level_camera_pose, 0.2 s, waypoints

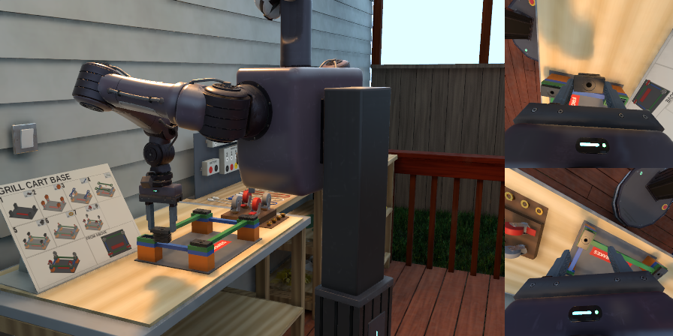R -8 369 1704, 0 100 0, 10 0 -100, 71. L -253 421 1422, 1 100 -1, -95 1 32, 56. Base. Camera 564, 0 18 98, 100 0 0
R498592676500600500510500400071 L437605605501600499405501532056 B500500500

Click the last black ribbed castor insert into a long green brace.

L430605617500600500408500538048
